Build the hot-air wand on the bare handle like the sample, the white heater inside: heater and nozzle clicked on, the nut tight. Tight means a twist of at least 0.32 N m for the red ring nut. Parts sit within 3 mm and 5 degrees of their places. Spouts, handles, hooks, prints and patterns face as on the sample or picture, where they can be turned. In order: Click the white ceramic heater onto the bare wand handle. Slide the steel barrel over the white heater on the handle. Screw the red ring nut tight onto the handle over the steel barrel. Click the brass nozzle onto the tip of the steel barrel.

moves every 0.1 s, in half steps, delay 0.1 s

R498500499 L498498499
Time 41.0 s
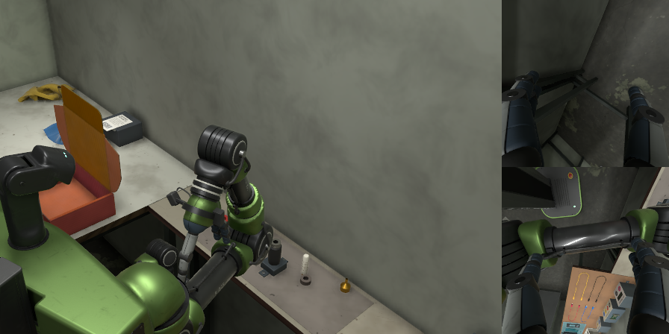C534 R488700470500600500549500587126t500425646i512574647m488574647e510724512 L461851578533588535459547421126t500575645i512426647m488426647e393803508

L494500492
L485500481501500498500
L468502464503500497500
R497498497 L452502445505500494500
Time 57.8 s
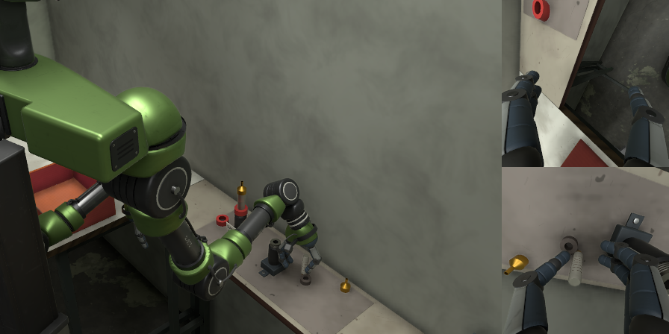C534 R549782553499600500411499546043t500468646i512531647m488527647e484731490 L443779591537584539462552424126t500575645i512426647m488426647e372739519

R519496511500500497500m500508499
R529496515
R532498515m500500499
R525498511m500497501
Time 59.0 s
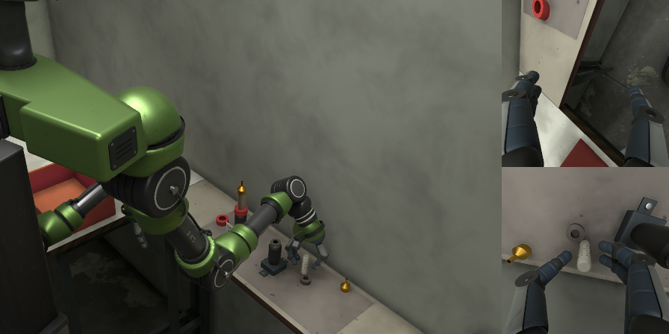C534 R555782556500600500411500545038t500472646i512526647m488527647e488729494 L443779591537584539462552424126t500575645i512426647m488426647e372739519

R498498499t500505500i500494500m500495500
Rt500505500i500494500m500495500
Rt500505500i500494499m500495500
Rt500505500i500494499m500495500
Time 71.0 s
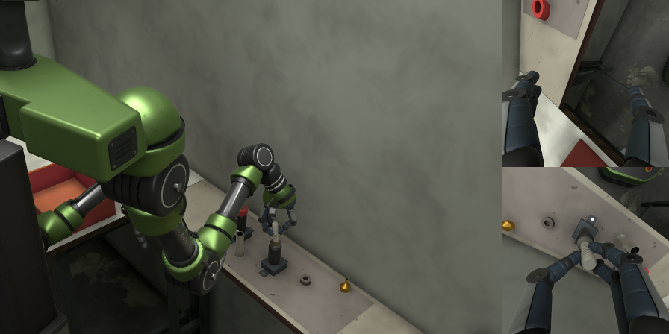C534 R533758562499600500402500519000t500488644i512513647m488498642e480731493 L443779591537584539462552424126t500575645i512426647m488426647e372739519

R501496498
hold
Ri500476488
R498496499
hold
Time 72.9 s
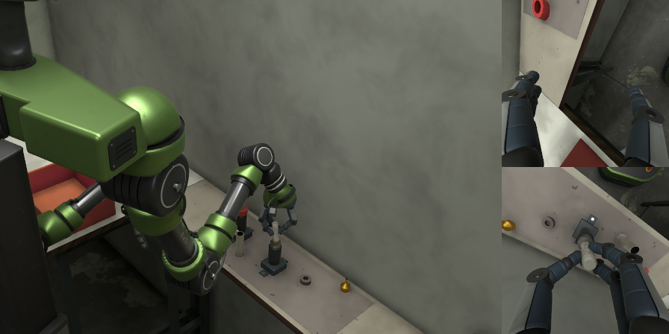C534 R533758562499600500402500519000t500489643i512513646m488498643e480731493 L443779591537584539462552424126t500575645i512426647m488426647e372739519

Rm500497499
R502500501497500503500i500467480
R503500503493500508500
R507500504491500513500
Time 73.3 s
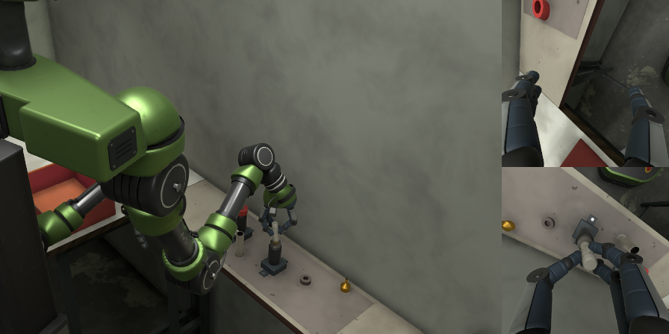C534 R533758562499600499402499519000t500489643i512513646m488498643e480731493 L443779591537584539462552424126t500575645i512426647m488426647e372739519

R507500504491500513500
R506500502492500512500t500522488i500468481m500500501
R504498501495500509500t500517492i500471484m500504503
Rt500520490i500469482m500502501
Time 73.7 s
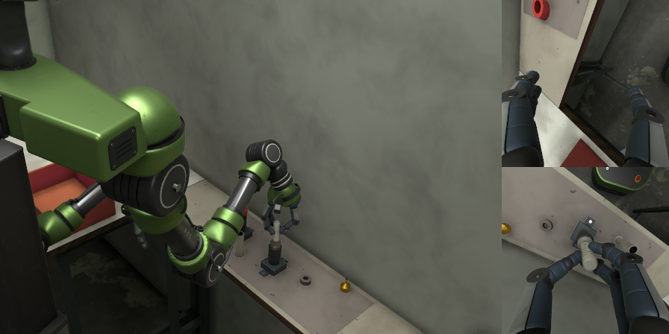C534 R534758563491599494402493520000t500489643i512513646m488499643e483729497 L443779591537584539462552424126t500575645i512426647m488426647e372739519

R501498498499500502500t500520490
R498500499t500516492i500472484m500505502
hold
hold
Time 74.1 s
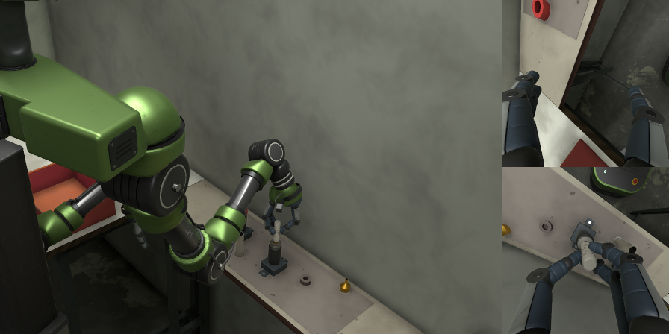C534 R534758563490599493402491520000t500489643i512513646m488499644e484728498 L443779591537584539462552424126t500575645i512426647m488426647e372739519

R498508499
R498516499
R498524499t500518492i500470483
R500528497t500520490i500468481m500502502
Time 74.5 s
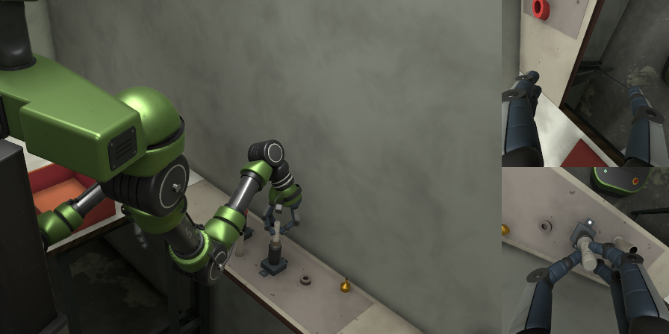C534 R534759563490599493402491520000t500489643i512513646m488499644e484728498 L443779591537584539462552424126t500575645i512426647m488426647e372739519

R500532497t500523487i500466479m500500501
R500530497t500524486i500465478m500499500
Rt500525485i500473488m500486490
Rt500524486
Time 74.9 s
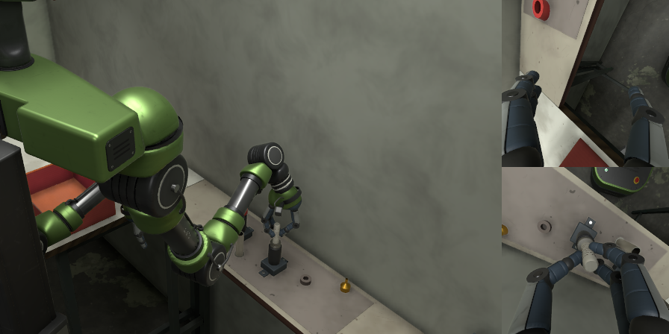C534 R534761563490599493402492520000t500490642i512514645m488499644e484728497 L442779591537584539462553424126t500575645i512426647m488426647e372739519

R498526499
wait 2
R496514499
R496506499
R497500500
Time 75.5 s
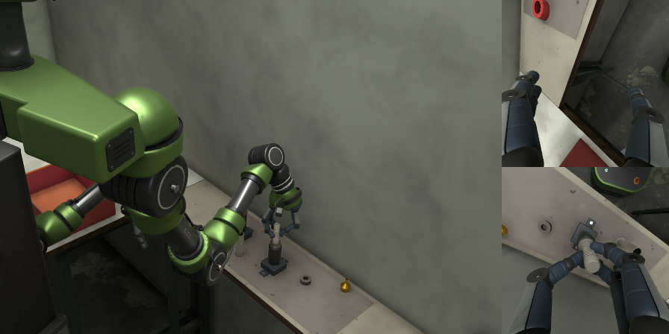C534 R534761563490599493402491520000t500492641i512515646m488497641e484728498 L443779591537584539462553424126t500575645i512426647m488426647e373739519

R497494500
hold
hold
hold
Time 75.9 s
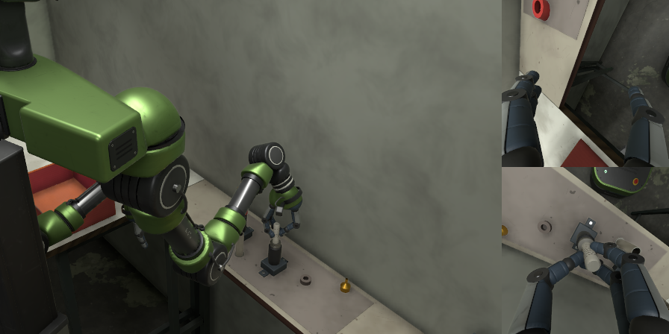C534 R534761563489599492402491520000t500492641i512515647m488496641e484728498 L443779591537584539462552424126t500575645i512426647m488426647e373739519

R497494500
hold
R497494500
hold
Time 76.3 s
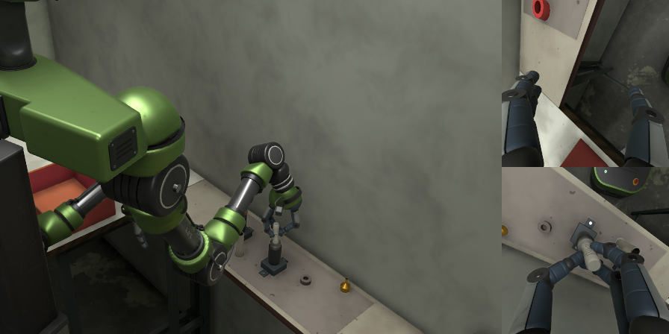C534 R534761563490599492402491520000t500492641i512515647m488496641e484728498 L443779591537584539462552424126t500575645i512426647m488426647e372739519

hold
R497492500
R498490499
hold
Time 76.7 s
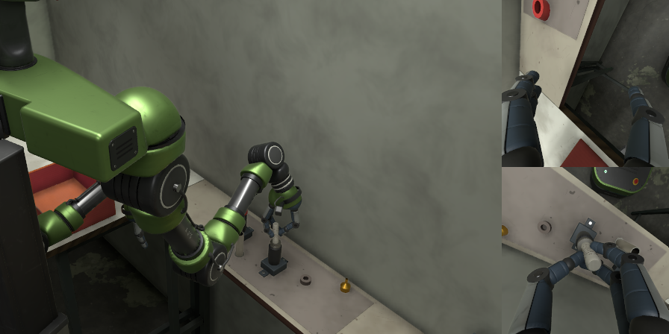C534 R534760563490599492402491520000t500492641i512515647m488496641e484728497 L443779591537584539462552424126t500575645i512426647m488426647e372739519

R500490500
hold
hold
hold
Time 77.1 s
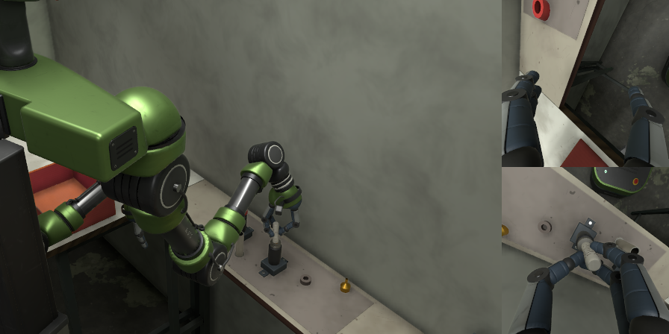C534 R534760563490599492402491520000t500492641i512515648m488496641e484728497 L443779591537584539462552424126t500575645i512426647m488426647e372739519

R500490500t500521488i500470485m500489494
R500484500
R498478499
R498474499
R498476499
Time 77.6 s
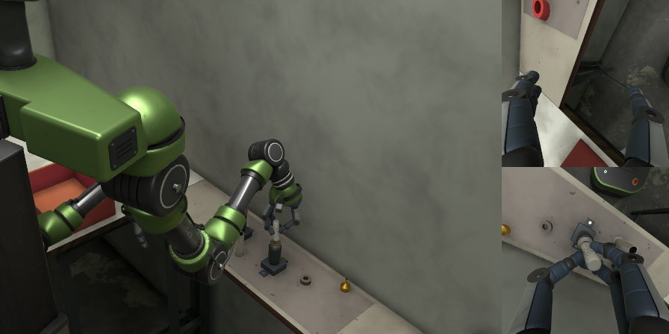C534 R534758563490599493402491520000t500492641i512515647m488496642e484728498 L443779591537584539462552424126t500575645i512426647m488426647e372739519

R498480499t500517492i500474488m500493496
R498484499t500513494i500477490m500496497
hold
Rt500514494
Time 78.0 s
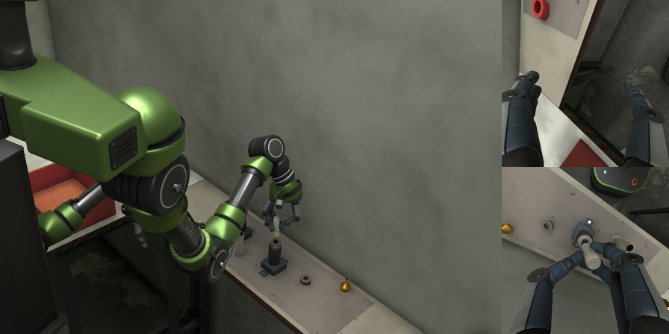C534 R534755563490599493402491520000t500491642i512515648m488497642e484728499 L443779591537584539462552424126t500575645i512426647m488426647e372739519

hold
hold
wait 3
R501498498496500505500
R501498498491500508500
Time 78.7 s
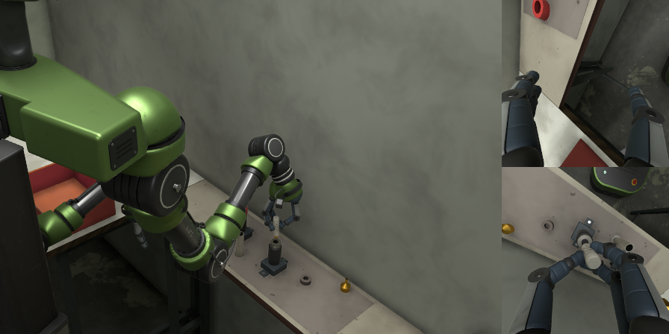C534 R534754563490599493402491520000t500492642i512516648m488497642e484728499 L443779591537584539462552424126t500575645i512426647m488426647e372739519

R504498498488500511500
R503498497488500511500
R503498497492500509500
hold
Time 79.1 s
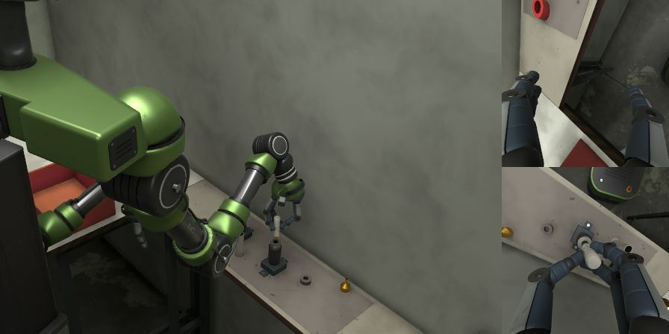C534 R534754563485598487403488520000t500492642i512516648m488497642e487725502 L443779591537584539462552424126t500575645i512426647m488426647e372739519

hold
hold
hold
hold
hold
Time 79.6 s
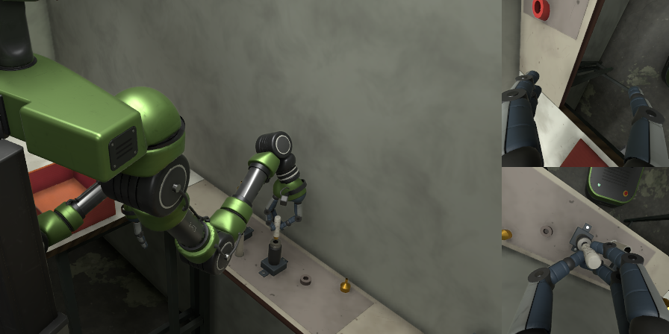C534 R535754563483597486403486521000t500492642i512516648m488497642e487725503 L443779591537584539462552424126t500575645i512426647m488426647e372739519

R498502499
R498506499
R498512499
R498514499
R498516499
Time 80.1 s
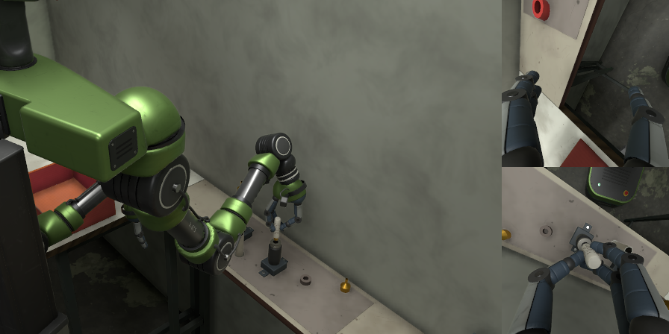C534 R535756563482597485403486521000t500492642i512516648m488497642e487725502 L443779591537584539462552424126t500575645i512426647m488426647e372739519

R498516499
R498514499
R498510499
R498506499
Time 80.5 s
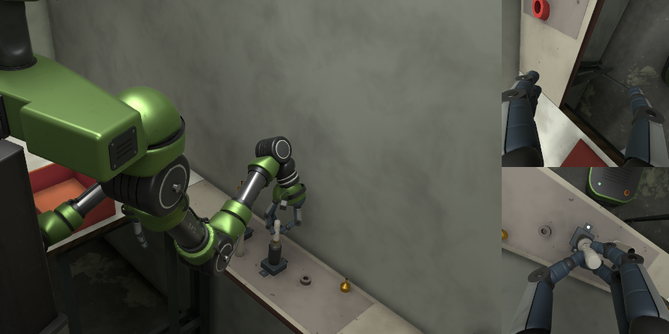C534 R535758563483597486403486521000t500492642i512516648m488497642e487725502 L443779591537584539462552424126t500575645i512426647m488426647e372739519

hold
Rt500516492i500473487m500493496
Rt500519490i500471486m500491495
Rt500521488i500469484m500489493
hold
R498506499t500521488i500468484m500488493
R498512499
